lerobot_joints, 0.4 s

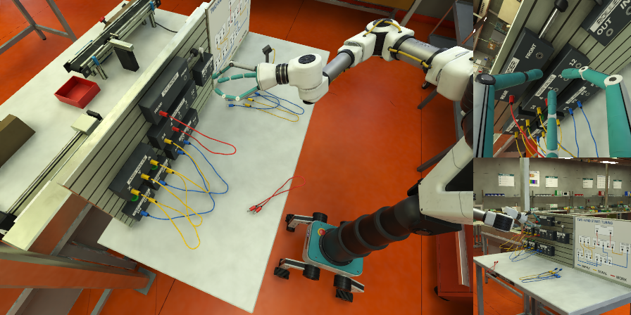R joints 64 56 -80 120 4 -58 -102, 723 -185 334, 93 10 -35, -34 -8 -94, 35, tips 0 -24 199, 21 12 200, -21 12 200. Torso joints 475. Base. Camera 484 374 899, 14 -47 -87, -95 -31 2
{"j1.pos": 64.0, "j2.pos": 56.2, "j3.pos": -79.6, "j4.pos": 120.4, "j5.pos": 4.3, "j6.pos": -58.5, "j7.pos": -102.4, "grip.pos": 20, "thumb_x.pos": 0.0, "thumb_y.pos": -23.9, "thumb_z.pos": 199.2, "index_x.pos": 20.9, "index_y.pos": 12.4, "index_z.pos": 199.8, "middle_x.pos": -20.7, "middle_y.pos": 11.9, "middle_z.pos": 199.5, "t1.pos": 475.1, "forward.pos": 0.0, "left.pos": 0.0, "turn_left.pos": 0.0}

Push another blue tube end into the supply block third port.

{"j1.pos": 60.3, "j2.pos": 66.0, "j3.pos": -82.3, "j4.pos": 115.0, "j5.pos": 11.1, "j6.pos": -38.9, "j7.pos": -109.2, "grip.pos": 20, "thumb_x.pos": 0.0, "thumb_y.pos": -23.4, "thumb_z.pos": 199.2, "index_x.pos": 20.8, "index_y.pos": 12.4, "index_z.pos": 199.8, "middle_x.pos": -20.7, "middle_y.pos": 11.8, "middle_z.pos": 199.6, "t1.pos": 475.1, "forward.pos": 0.0, "left.pos": 0.0, "turn_left.pos": 0.0}
